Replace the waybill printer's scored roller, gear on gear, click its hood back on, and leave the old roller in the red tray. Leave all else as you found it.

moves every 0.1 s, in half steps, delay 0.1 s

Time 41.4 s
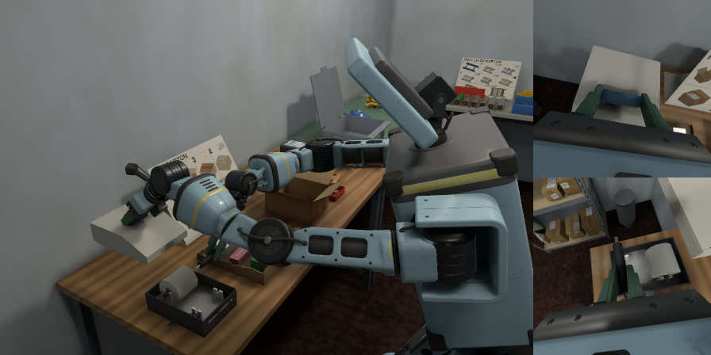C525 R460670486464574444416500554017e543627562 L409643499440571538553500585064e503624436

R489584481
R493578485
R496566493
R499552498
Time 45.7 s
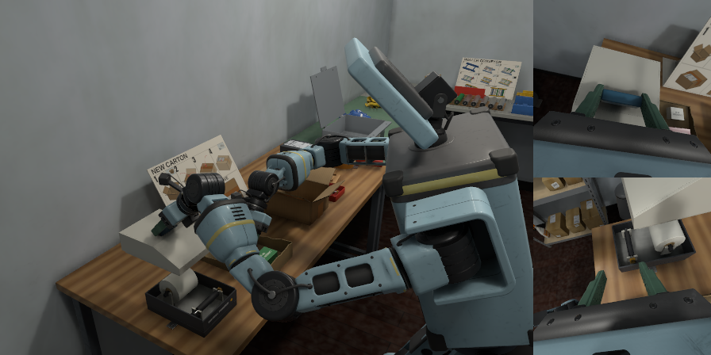C525 R478674501463574444416500554058e553630581 L432647491440570538553500585064e505643417

R554500553 L551578485e534564465
R543502540 L529588491
R524502524 L515584495
R508500509500500500503 L506570498
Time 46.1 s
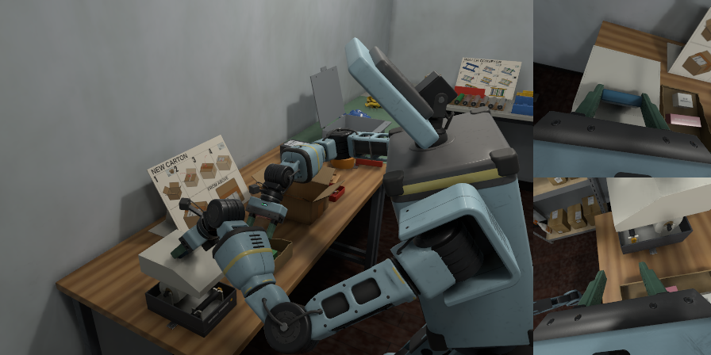C525 R489674511464574444416500554058e564628594 L442664489440571538553500585064e511657409

L502552499
L500540500
L500520500
hold
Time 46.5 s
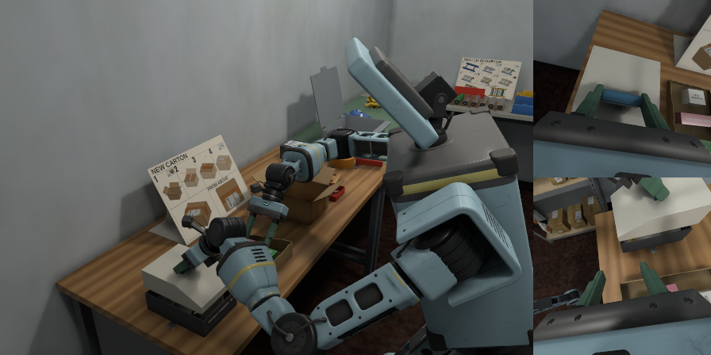C525 R489674512464574444416500554061e565628595 L442675488440571538553500585064e515662407

hold
L500498500
hold
L500502500
L499506498
L499512498500498500500
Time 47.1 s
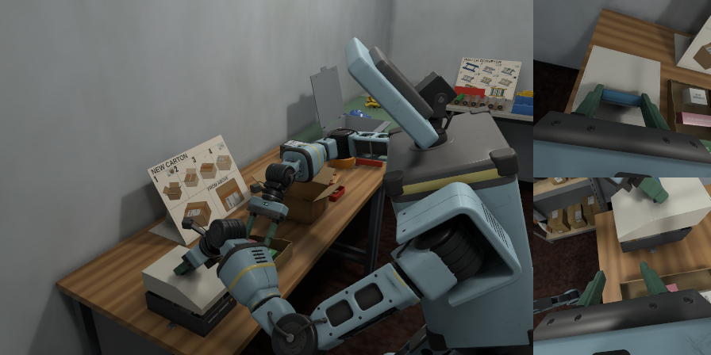C525 R489674512464574444416500554061e565628595 L442676488440571538553500585064e515662407

L499514498
L502516499
L502518499
L502520499
